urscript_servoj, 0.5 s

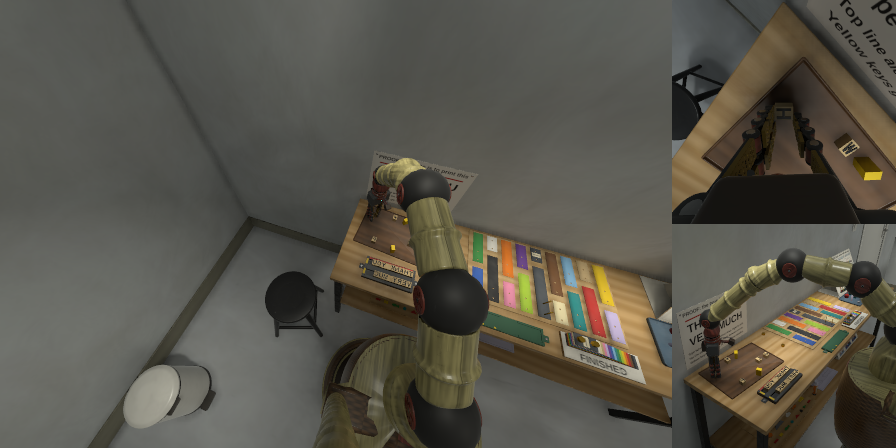R joints -16 48 27 60 0 45 -23, 726 200 35, 0 0 -100, 63 -78 0, 25. Torso joints 261. Base. Camera 49 213 959, 52 14 -84, 26 -96 0
servoj([-0.2788, 0.8393, 0.4724, 1.0393, 0.0014, 0.7795, -0.4062])
rq_move(207)
set_torso([0.261])
set_base([0.000, 0.000, 0.0000])

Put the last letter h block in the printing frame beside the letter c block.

servoj([-0.2789, 0.7962, 0.4695, 1.0638, 0.0014, 0.8005, -0.4060])
rq_move(224)
